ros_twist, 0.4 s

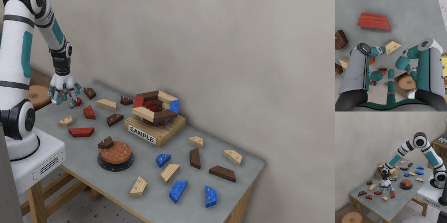R 484 219 119, 0 0 -100, 10 99 0, 57, tips 0 -37 147, 26 -8 108, 21 29 146, -22 30 147, -25 -9 108. Base. Camera -464 -790 1048, 72 39 -58, 52 -85 8

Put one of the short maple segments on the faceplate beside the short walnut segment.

twist: {linear: {x: 0.000, y: 0.002, z: -0.040}, angular: {x: 0.00, y: 0.00, z: 0.00}}
gripper: {position: 0.058}
thumb: {thumb_x: 0.000, thumb_y: 0.000, thumb_z: 0.000}
index: {index_x: 0.000, index_y: 0.000, index_z: 0.000}
middle: {middle_x: 0.000, middle_y: 0.000, middle_z: 0.000}
ring: {ring_x: 0.000, ring_y: 0.000, ring_z: 0.000}
little: {little_x: 0.000, little_y: 0.000, little_z: 0.000}
cmd_vel: {linear: {x: 0.000, y: 0.000}, angular: {z: 0.000}}
